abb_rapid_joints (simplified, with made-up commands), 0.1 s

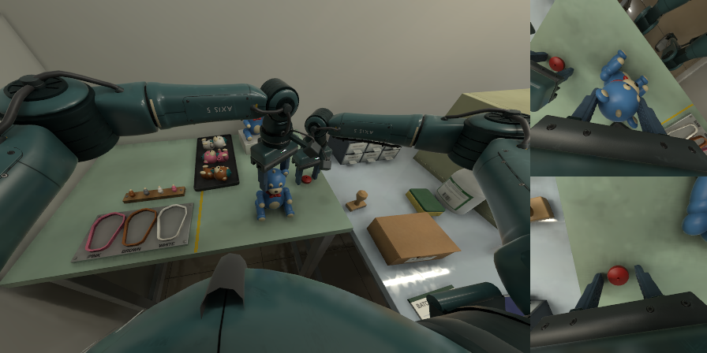R joints 88 43 -100 89 -92 79 -146, 507 -225 15, 0 0 -100, -22 97 -1, 56. L joints 99 -2 -97 79 -79 85 -68, 428 -90 112, -1 0 -100, -55 84 1, 63. Torso joints 322. Base. Camera 109 -13 452, 70 -12 -71, -17 -99 0
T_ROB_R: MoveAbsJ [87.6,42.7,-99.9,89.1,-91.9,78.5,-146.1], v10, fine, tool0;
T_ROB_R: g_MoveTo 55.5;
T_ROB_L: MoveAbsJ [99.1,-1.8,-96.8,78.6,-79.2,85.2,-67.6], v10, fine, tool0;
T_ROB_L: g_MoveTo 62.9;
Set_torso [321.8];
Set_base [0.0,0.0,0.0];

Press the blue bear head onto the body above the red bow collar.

T_ROB_R: MoveAbsJ [87.5,42.7,-99.9,89.0,-92.0,78.4,-146.1], v20, fine, tool0;
T_ROB_L: MoveAbsJ [98.9,-1.9,-96.9,78.4,-79.1,85.3,-67.7], v10, fine, tool0;
T_ROB_L: g_MoveTo 53.6;
Set_base [0.1,0.0,0.0];
